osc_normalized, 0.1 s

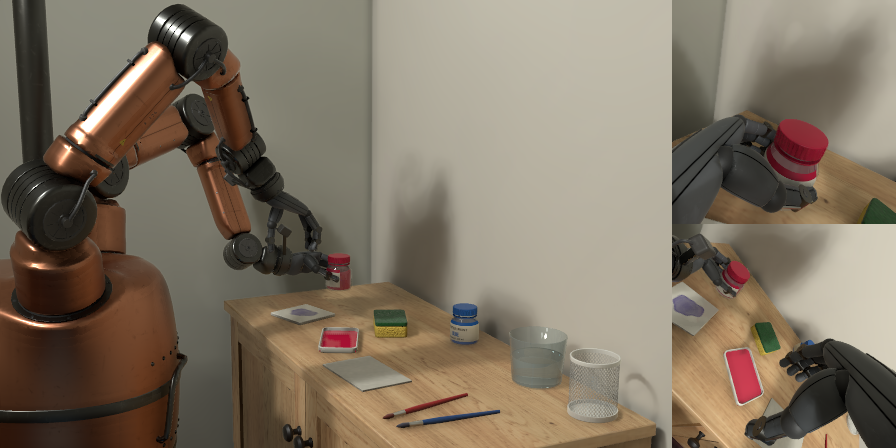R 400 168 205, -3 -1 -100, 93 38 -3, 66, tips 13 0 104, 18 78 105, 3 79 106, -10 79 102. L 511 402 86, 84 -39 -39, -43 -90 -2, 48, tips 13 -9 105, 18 -68 106, 3 -70 105, -11 -69 102. Camera 352 -1654 618, 7 98 -20, 100 -7 0

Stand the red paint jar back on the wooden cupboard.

[0.000, 0.000, 0.000, 0.000, 0.000, 0.000, -0.63, 0.000, 0.000, 0.000, 0.000, 0.000, 0.000, 0.000, 0.000, 0.000, 0.000, 0.000, 0.000, 0.038, 0.103, -0.045, 0.003, -0.005, 0.105, 0.19, 0.000, 0.000, 0.000, 0.000, 0.000, 0.000, 0.000, 0.000, 0.000, 0.000, 0.000, 0.000]
